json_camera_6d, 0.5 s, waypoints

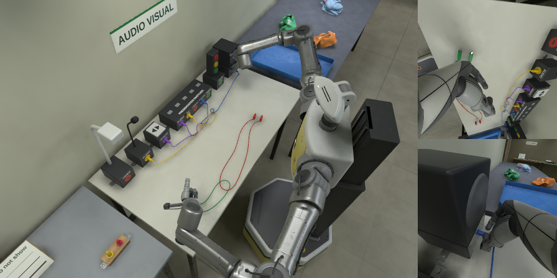R 177 -458 1810, -39 33 86, 56 -66 50, 2, tips 18 38 122, 19 63 123, 7 49 67, -11 47 59. L -91 189 1178, -6 -74 67, -1 -67 -74, 11, tips 17 -31 122, 18 -71 123, 7 -47 80, -11 -44 71. Base. Camera 1206, 0 -61 -79
{"right": {"position": [0.177, -0.458, 1.810], "rotation": [-0.733, -0.676, -0.071, 0.559, -0.659, 0.504], "gripper": 0.002, "thumb": [0.018, 0.038, 0.122], "index": [0.019, 0.063, 0.123], "middle": [0.007, 0.049, 0.067], "ring": [-0.011, 0.047, 0.059]}, "left": {"position": [-0.091, 0.189, 1.178], "rotation": [-0.998, 0.050, -0.029, -0.012, -0.670, -0.743], "gripper": 0.011, "thumb": [0.017, -0.031, 0.122], "index": [0.018, -0.071, 0.123], "middle": [0.007, -0.047, 0.080], "ring": [-0.011, -0.044, 0.071]}, "base": [0.000, 0.000, 0.000]}

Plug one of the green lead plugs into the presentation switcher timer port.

{"right": {"position": [0.226, -0.463, 1.748], "rotation": [-0.733, -0.676, -0.071, 0.558, -0.659, 0.504], "gripper": 0.012, "thumb": [0.017, 0.031, 0.122], "index": [0.018, 0.070, 0.123], "middle": [0.007, 0.047, 0.079], "ring": [-0.011, 0.044, 0.070]}, "left": {"position": [-0.090, 0.189, 1.177], "rotation": [-0.998, 0.049, -0.030, -0.011, -0.669, -0.744], "gripper": 0.012, "thumb": [0.017, -0.031, 0.122], "index": [0.018, -0.069, 0.123], "middle": [0.007, -0.047, 0.080], "ring": [-0.011, -0.044, 0.071]}, "base": [0.000, 0.000, 0.000]}
